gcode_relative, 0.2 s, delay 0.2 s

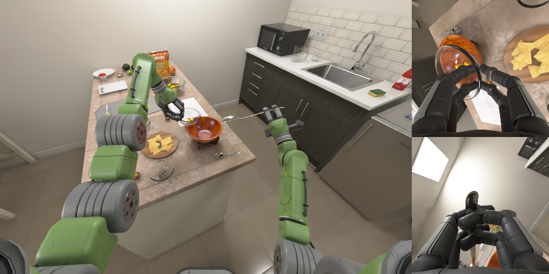R 687 -272 268, 94 17 30, 34 -40 -85, 0, tips 19 15 126, 18 -16 95, -18 -21 96, -18 9 125. L 711 132 195, 1 -37 -93, -4 93 -38, 0, tips 18 5 145, 18 -11 145, -18 -10 145, -18 4 146. Base. Head 0 45. Camera 116 -1 647, 71 0 -71, 0 -100 0

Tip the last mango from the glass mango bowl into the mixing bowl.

T1 G91 G1 X0.2 Y-0.7 Z-0.2
T1 M100 (middle) 0.0 -2.7 -1.1
T2 G91 G1 X0.2 Y-0.6 Z0.0
M100 (base) 24.3 -60.4 3.2
